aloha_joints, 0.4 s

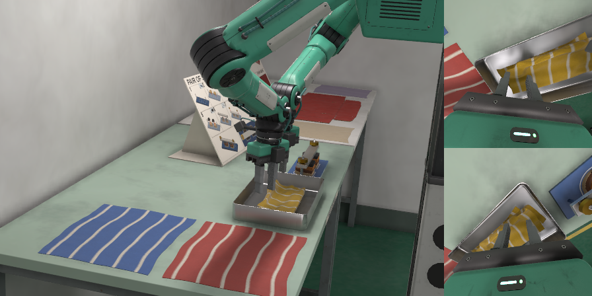R joints 33 42 -92 109 -146 71 112, 325 -169 73, 0 -1 -100, -55 -84 0, 36. L joints 53 14 -115 98 -134 67 -111, 326 -5 72, 0 0 -100, -54 -84 1, 36. Torso joints 922. Base. Camera 57 1608 614, 23 -94 -26, -97 -25 6
[0.921, 0.243, -2.008, 1.704, -2.344, 1.170, -1.940, 0.32, 0.583, 0.728, -1.599, 1.908, -2.549, 1.237, 1.956, 0.33, 0.922, 0.000, 0.000, 0.000]

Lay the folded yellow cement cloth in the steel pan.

[0.855, 0.253, -1.942, 1.684, -2.380, 1.207, -1.701, 0.44, 0.641, 0.706, -1.686, 1.892, -2.537, 1.210, 1.731, 0.44, 0.922, 0.000, 0.000, 0.000]
